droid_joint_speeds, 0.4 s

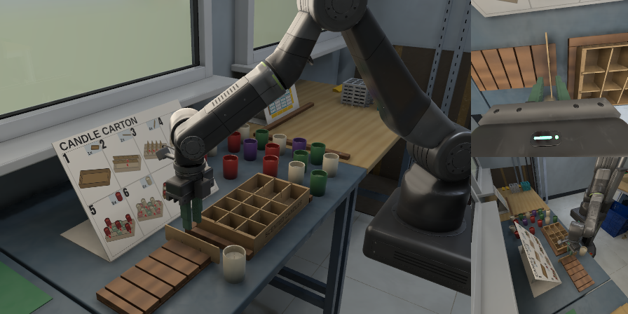R joints -47 51 76 0 54 46, 494 364 95, 0 0 -100, 1 -100 0, 24. Torso joints 482. Base. Camera -53 966 625, 53 -74 -41, -81 -58 1

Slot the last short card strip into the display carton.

[0.00, 0.05, 0.01, 0.00, -0.06, 0.00, 0.78, 0.000, 0.000, 0.000, 0.000]
